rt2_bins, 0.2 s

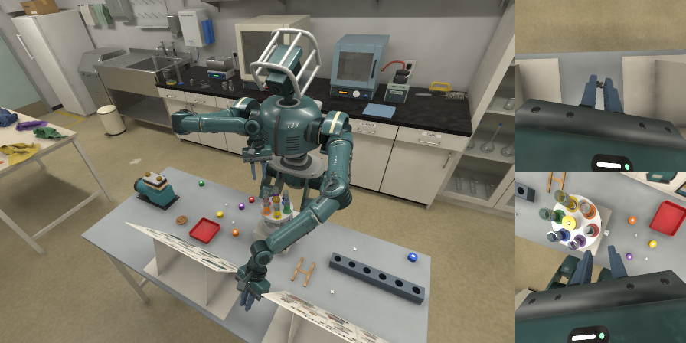R 302 -6 296, 20 13 -97, 55 -84 0, 28. L 681 134 74, 46 -10 -88, -25 -97 -2, 14. Base. Camera 956 414 943, -65 -43 -63, -49 87 -8

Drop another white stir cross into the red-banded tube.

0 136 98 133 122 138 104 191 119 131 149 128 128 128 229 128 128 128
